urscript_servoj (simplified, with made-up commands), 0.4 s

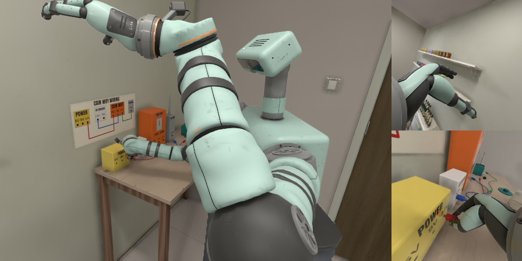R joints 40 21 6 63 5 -110 159, 569 -486 59, 45 -27 -85, -51 -86 1, 0, tips 11 32 103, 13 51 106, 6 38 53. L joints 83 80 -21 124 72 -89 149, 468 216 665, 77 -61 -19, -63 -68 -39, 81, tips 13 10 103, 18 -89 104, 3 -89 105. Torso joints 277. Base. Camera 283 644 641, -5 -94 -33, -100 3 7
right: servoj([0.6924, 0.3683, 0.1097, 1.0920, 0.0934, -1.9215, 2.7780])
right: rq_move(255)
right: set_thumb([0.011, 0.032, 0.103])
right: set_index([0.013, 0.051, 0.106])
right: set_middle([0.006, 0.038, 0.053])
left: servoj([1.4524, 1.4048, -0.3734, 2.1692, 1.2611, -1.5572, 2.6085])
left: rq_move(0)
left: set_thumb([0.013, 0.010, 0.103])
left: set_index([0.018, -0.089, 0.104])
left: set_middle([0.003, -0.089, 0.105])
set_torso([0.277])
set_base([0.000, 0.000, 0.0000])

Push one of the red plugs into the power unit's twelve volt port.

right: servoj([0.7271, 0.3822, 0.0936, 1.0208, 0.0887, -1.8729, 2.7778])
right: set_thumb([0.016, 0.058, 0.091])
right: set_index([0.019, 0.020, 0.090])
left: servoj([1.4535, 1.3970, -0.3789, 2.1629, 1.2549, -1.5564, 2.6050])
set_base([0.000, 0.000, 0.0002])
